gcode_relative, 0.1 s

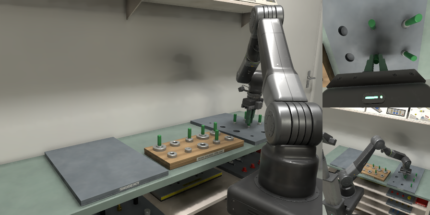R 459 -473 55, 14 -1 -99, -9 -100 0, 14. Base. Camera -213 694 420, 74 -64 -23, -65 -76 0

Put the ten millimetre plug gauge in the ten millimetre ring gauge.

G91 G1 X0.1 Y0.1 Z3.8 A0.0 B0.0 C0.0 S0.1
